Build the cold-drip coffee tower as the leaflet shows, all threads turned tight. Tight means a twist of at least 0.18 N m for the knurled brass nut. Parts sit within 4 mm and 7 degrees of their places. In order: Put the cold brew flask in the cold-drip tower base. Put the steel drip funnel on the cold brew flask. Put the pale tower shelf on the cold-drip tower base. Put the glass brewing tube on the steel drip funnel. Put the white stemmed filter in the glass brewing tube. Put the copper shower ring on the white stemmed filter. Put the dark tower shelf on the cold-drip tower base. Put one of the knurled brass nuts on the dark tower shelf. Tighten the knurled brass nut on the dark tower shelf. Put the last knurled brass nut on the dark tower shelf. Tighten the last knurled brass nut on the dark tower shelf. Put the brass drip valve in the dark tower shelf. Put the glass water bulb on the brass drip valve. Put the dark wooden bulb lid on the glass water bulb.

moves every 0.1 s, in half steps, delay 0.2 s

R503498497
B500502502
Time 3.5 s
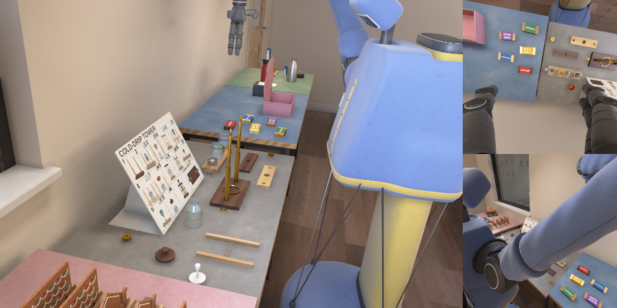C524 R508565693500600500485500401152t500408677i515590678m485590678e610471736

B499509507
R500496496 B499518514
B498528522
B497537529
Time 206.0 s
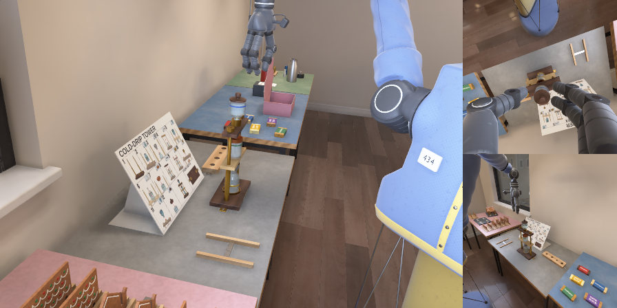C524 R523559563500600500440500420045t500466677i515533678m485533678e624469613

hold
hold
hold
hold
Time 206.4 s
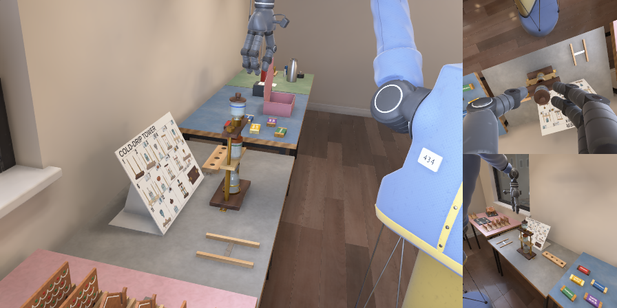C524 R523559563501600500440500420045t500466677i515533678m485533678e624469613

hold
hold
hold
hold
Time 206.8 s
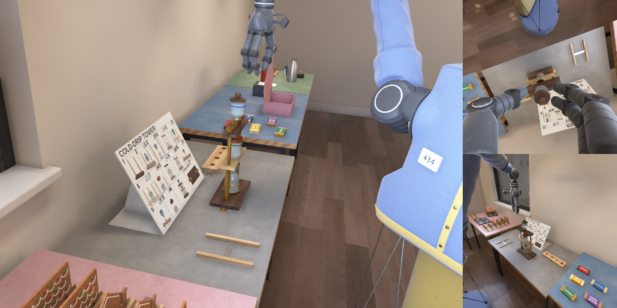C524 R523559563501600500440500420045t500466677i515533678m485533678e624469613

done
